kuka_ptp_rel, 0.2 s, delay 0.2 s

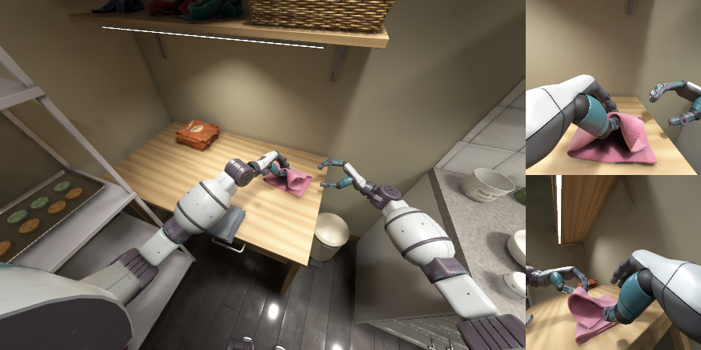R joints 39 37 -33 77 141 -46 -53, 726 -141 916, -1 92 -39, 79 25 56, 58, tips 21 19 153, 30 97 155, 5 97 154. L joints 32 28 -29 107 33 -42 42, 712 32 921, 21 -64 -74, -96 1 -28, 0, tips 23 -51 151, 30 -72 154, 6 -70 153. Torso joints 532. Base. Head 12 48. Camera 152 17 1506, 65 14 -74, 21 -98 0

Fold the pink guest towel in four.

R: PTP_REL {A1 0.07, A2 -0.09, A3 0.01, A4 -0.14, A5 -0.07, A6 -0.06, A7 0.03}
R: GRIP(59.9)
L: PTP_REL {A1 0.01, A2 -0.01, A3 -0.01, A4 -0.05, A5 0.02, A6 0.02, A7 -0.02}
